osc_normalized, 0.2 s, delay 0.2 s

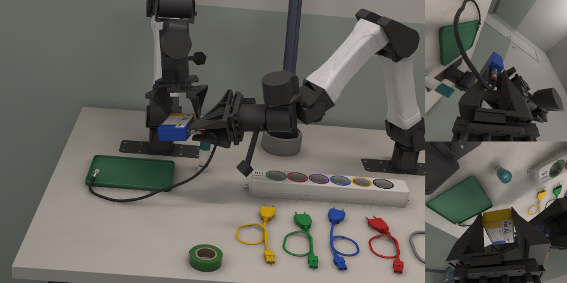R 191 -246 151, 19 14 -97, 23 96 19, 59. L 290 -219 156, -23 -95 -19, 30 -25 92, 28. Camera 1625 -232 762, -91 3 -42, 0 100 8

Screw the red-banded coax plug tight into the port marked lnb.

[0.002, 0.001, 0.000, 0.002, -0.004, 0.001, -0.32, 0.015, 0.008, -0.022, 0.154, 0.641, 0.123, 0.26]
